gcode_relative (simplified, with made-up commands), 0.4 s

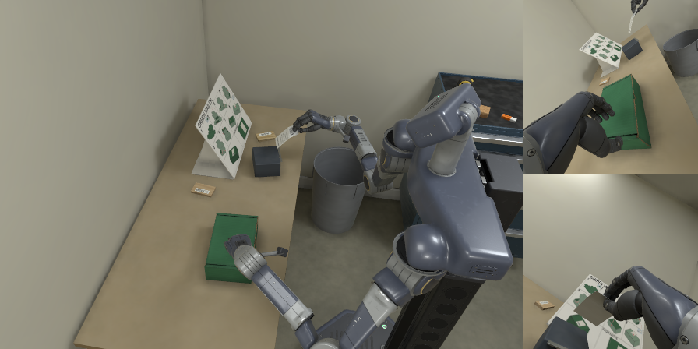R 426 -569 208, 85 23 -47, 45 12 88, 0, tips 15 41 124, 23 52 125, 7 51 125, -10 42 56, -22 42 51. L 528 47 137, 9 -19 -98, -41 89 -20, 42, tips 15 -18 124, 21 -75 125, 4 -75 125, -13 -76 121, -28 -78 109. Base. Camera 360 845 1241, 11 -73 -68, -99 -16 2

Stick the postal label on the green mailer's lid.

T1 G91 G1 X14.7 Y46.4 Z16.3 A-0.4 B9.7 C-4.1 S0.0
T2 G91 G1 X0.0 Y-0.4 Z0.0 A0.0 B0.0 C0.0 S41.9
